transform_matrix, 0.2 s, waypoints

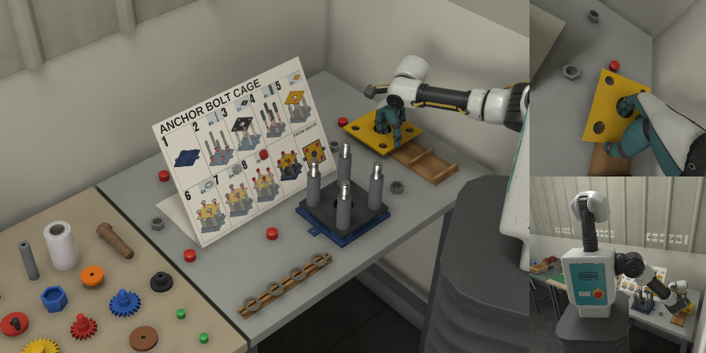R 361 -572 29, -20 23 -95, 62 -73 -31, 55, tips 15 12 125, 23 82 126, 6 81 126, -10 41 66, -22 39 60. Base. Camera 104 957 1237, 28 -70 -66, -94 -35 -2
matrix: 0.761 0.616 -0.203 0.361 0.649 -0.725 0.229 -0.572 -0.006 -0.307 -0.952 0.029; gripper: 0.055; thumb: 0.015 0.012 0.125; index: 0.023 0.082 0.126; middle: 0.006 0.081 0.126; ring: -0.010 0.041 0.066; little: -0.022 0.039 0.060
base: 0.000 0.000 0.000

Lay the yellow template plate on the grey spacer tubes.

matrix: 0.761 0.614 -0.210 0.360 0.649 -0.724 0.235 -0.571 -0.008 -0.315 -0.949 0.027; ring: -0.010 0.040 0.065; little: -0.021 0.040 0.059
